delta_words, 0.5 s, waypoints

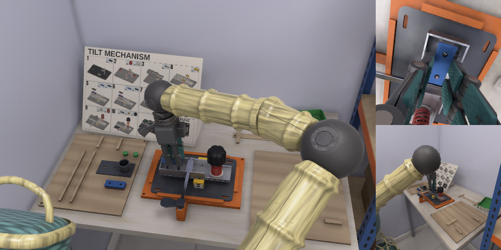R -75 885 855, 11 99 -3, 18 1 98, 23. Camera 967, -3 66 75, 100 4 0

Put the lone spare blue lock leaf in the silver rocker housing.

R down 12 close 23
